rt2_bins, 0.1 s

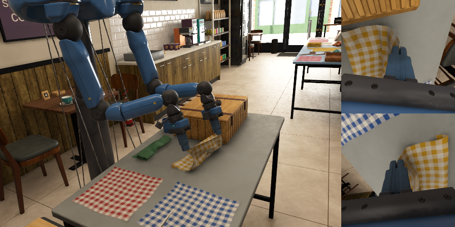R 514 -86 921, 33 -10 -94, -89 29 -34, 2. L 576 142 906, 33 -12 -94, 89 -29 35, 2. Base. Camera 993 -974 1451, -49 80 -34, 87 49 -7

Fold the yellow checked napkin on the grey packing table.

0 128 128 126 128 128 128 255 128 128 126 128 128 128 241 128 128 128
